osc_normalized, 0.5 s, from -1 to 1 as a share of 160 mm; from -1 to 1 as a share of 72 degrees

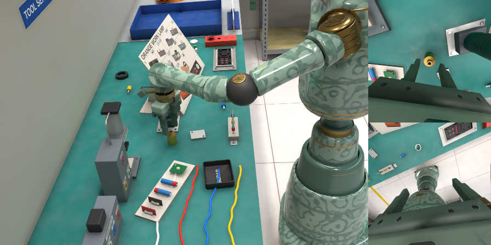R 328 -117 363, 0 0 -100, 0 -100 0, 110. L 573 301 70, 0 1 -100, -31 -95 0, 47. Base. Camera 157 1402 930, 25 -77 -58, -97 -24 -10

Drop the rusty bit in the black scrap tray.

[0.000, 0.000, 0.000, 0.000, 0.000, 0.000, -1.00, 0.038, -0.075, 0.737, 0.000, -0.002, 0.000, 0.15, 0.000, 0.000, 0.000]
